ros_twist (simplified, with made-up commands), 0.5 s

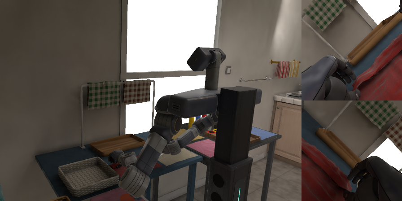R 457 38 32, 53 0 -85, 83 18 52, 23, tips 15 28 124, 21 66 125, 4 65 125, -12 65 122, -27 66 110. L 455 262 33, 53 0 -85, -83 17 -52, 22, tips 15 -28 124, 21 -65 125, 4 -66 125, -12 -66 122, -28 -67 109. Base. Camera -689 894 706, 78 -59 -22, -59 -80 4

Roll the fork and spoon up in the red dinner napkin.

right_twist: {linear: {x: 0.000, y: 0.001, z: 0.000}, angular: {x: 0.00, y: 0.00, z: 0.00}}
right_gripper: {position: 0.029}
right_thumb: {thumb_x: 0.000, thumb_y: -0.008, thumb_z: -0.002}
right_index: {index_x: 0.000, index_y: 0.006, index_z: 0.000}
right_middle: {middle_x: 0.000, middle_y: 0.008, middle_z: 0.000}
right_ring: {ring_x: 0.000, ring_y: 0.008, ring_z: 0.000}
right_little: {little_x: -0.001, little_y: 0.008, little_z: 0.000}
left_twist: {linear: {x: 0.000, y: -0.001, z: 0.000}, angular: {x: 0.00, y: 0.00, z: 0.00}}
left_gripper: {position: 0.029}
left_thumb: {thumb_x: 0.000, thumb_y: 0.008, thumb_z: -0.001}
left_index: {index_x: 0.000, index_y: -0.010, index_z: 0.001}
left_middle: {middle_x: 0.000, middle_y: -0.007, middle_z: 0.000}
left_ring: {ring_x: 0.000, ring_y: -0.010, ring_z: 0.000}
left_little: {little_x: -0.001, little_y: -0.009, little_z: 0.000}
cmd_vel: {linear: {x: 0.000, y: 0.000}, angular: {z: 0.000}}
